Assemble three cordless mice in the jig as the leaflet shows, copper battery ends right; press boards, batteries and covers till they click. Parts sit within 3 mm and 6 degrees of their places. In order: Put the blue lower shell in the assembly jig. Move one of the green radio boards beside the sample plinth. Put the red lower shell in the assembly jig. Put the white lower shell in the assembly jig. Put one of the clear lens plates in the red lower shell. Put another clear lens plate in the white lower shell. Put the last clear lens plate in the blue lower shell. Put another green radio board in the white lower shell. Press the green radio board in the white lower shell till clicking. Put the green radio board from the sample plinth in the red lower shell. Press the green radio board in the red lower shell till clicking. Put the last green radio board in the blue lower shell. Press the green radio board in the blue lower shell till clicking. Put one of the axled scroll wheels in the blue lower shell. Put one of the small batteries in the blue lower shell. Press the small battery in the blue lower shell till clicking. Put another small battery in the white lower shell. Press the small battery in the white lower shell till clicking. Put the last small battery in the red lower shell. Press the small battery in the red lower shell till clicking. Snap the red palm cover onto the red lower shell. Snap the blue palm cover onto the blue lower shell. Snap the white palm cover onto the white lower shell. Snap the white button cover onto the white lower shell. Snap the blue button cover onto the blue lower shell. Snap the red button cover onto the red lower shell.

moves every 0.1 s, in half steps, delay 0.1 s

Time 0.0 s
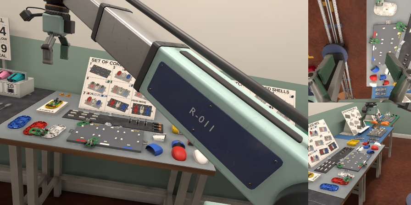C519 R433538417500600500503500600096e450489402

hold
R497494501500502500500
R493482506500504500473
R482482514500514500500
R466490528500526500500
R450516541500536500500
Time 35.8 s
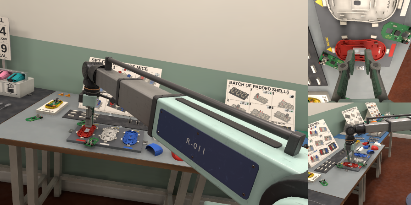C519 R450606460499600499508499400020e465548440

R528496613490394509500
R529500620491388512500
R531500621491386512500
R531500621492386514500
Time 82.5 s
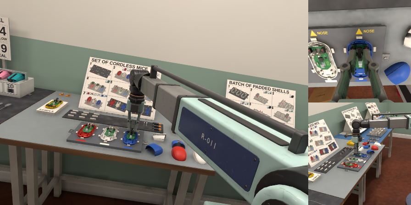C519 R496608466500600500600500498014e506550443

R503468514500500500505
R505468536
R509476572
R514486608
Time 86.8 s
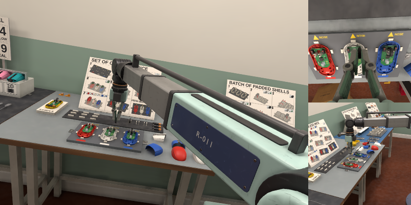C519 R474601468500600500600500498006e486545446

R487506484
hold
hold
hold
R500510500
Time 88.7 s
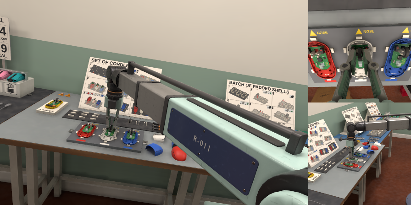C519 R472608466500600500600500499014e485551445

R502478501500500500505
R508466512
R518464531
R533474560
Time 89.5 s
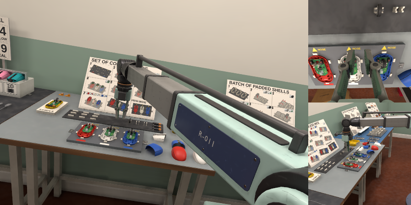C519 R483602485500600499600500498019e493545462

R552502595
R537506565
R524508539
R509506516
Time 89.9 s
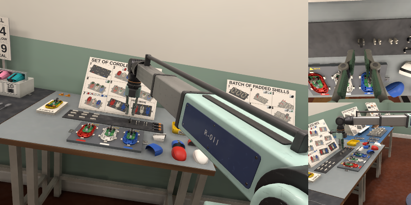C519 R490603497500600499600500498019e499545474

hold
hold
hold
R500508500
R500518500
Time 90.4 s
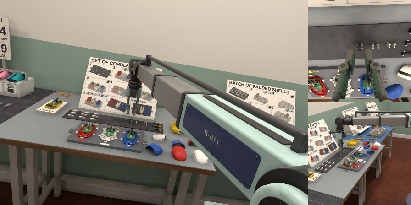C519 R491603498500600500600500498019e499546475

R500530500
R500536500
R500534500
R500526500
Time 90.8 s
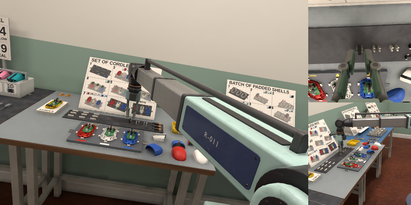C519 R491609498500600500600500498019e499551475

R500516500
hold
hold
R500500500500500500481
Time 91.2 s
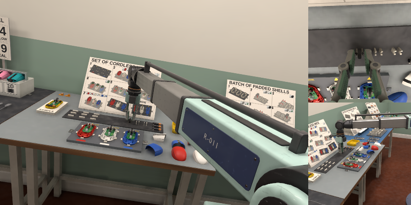C519 R491611498500600500600500498019e499553475

hold
hold
hold
hold
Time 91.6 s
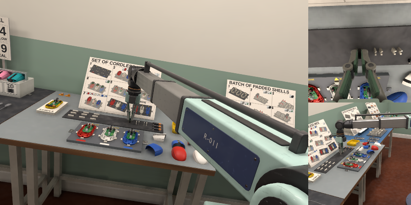C519 R491611498500600500600500498006e499553475

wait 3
R500486500
R500468500
R495448496
R485440488
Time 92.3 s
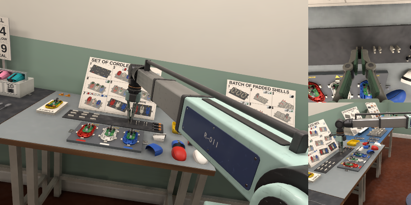C519 R491608498500600500600500498006e499551475

R458454469
R430474448
R402494426
R387500414
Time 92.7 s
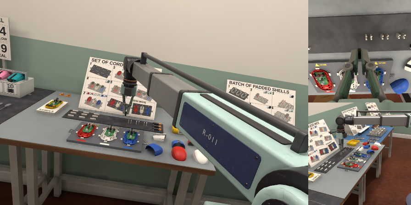C519 R482601492500600500600500498006e494544471

R381500408
R379500407
R386502412
R397504422
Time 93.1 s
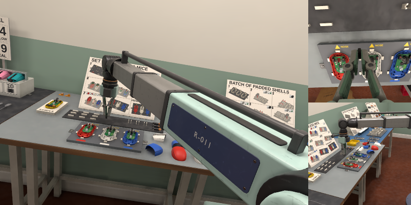C519 R459601475500600500600500498006e472544454

R423508443
R451510464
R479508483
hold
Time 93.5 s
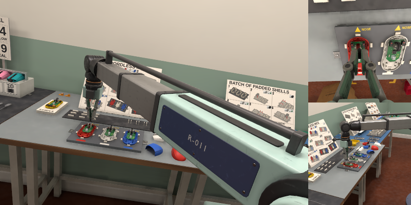C519 R449602467500600500600500498006e463545447

hold
hold
R500510500
R500520500
R498528499
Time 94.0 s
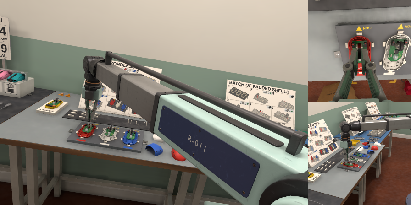C519 R448603467500600500600500498006e463546447

R498528499
R500522500
R500518500
hold
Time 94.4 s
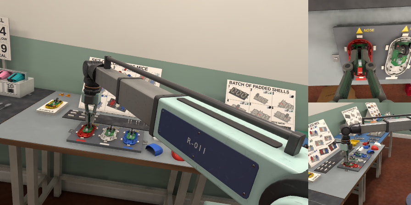C519 R448608467500600500600500498006e463550447

hold
hold
hold
R500500500500500500510
R500500500500500500508
